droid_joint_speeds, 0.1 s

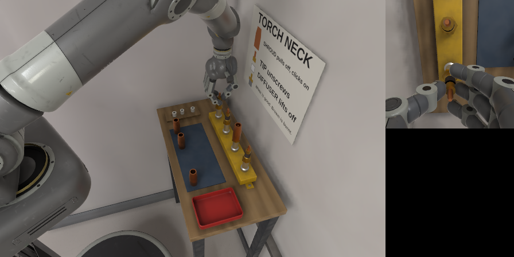R joints 20 60 36 79 -56 63 -137, 710 24 1004, 0 -1 -100, -82 57 0, 10, tips 0 -17 175, 30 8 176, 0 16 179, -30 8 176. Torso joints 936. Base. Camera 126 -442 1611, 47 50 -73, 71 -71 -3

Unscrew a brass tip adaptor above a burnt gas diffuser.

[-0.01, 0.00, -0.02, -0.01, 0.02, 0.00, 0.09, 1.00, 0.000, -0.030, 0.019, 0.000, -0.009, -0.002, 0.000, 0.030, 0.011, 0.000, 0.000, 0.000, 0.000, 0.000, 0.000, 0.00]
